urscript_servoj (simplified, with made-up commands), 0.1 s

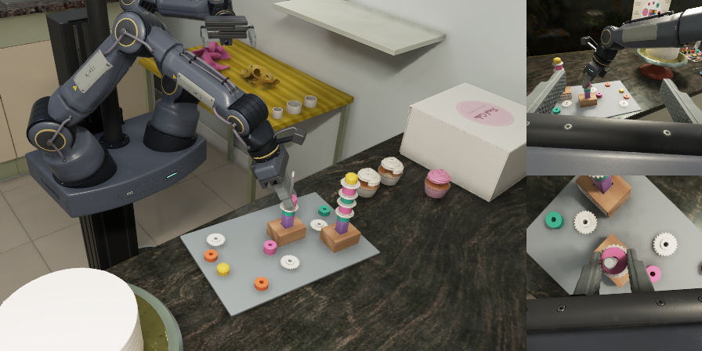R joints -55 59 -49 71 38 46 149, 606 87 119, 39 27 -88, 57 -82 0, 28. L joints 3 -60 -17 137 46 53 100, 248 215 352, 82 -56 -7, -57 -82 -1, 110. Torso joints 533. Camera 1161 -596 786, -56 60 -57, 70 71 6
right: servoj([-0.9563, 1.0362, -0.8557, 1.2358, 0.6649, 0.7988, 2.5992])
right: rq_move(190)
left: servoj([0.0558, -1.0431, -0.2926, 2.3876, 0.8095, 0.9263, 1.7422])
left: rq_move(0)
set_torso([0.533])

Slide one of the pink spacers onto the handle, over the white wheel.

right: servoj([-0.9547, 1.0372, -0.8552, 1.2351, 0.6647, 0.7988, 2.5985])
right: rq_move(129)
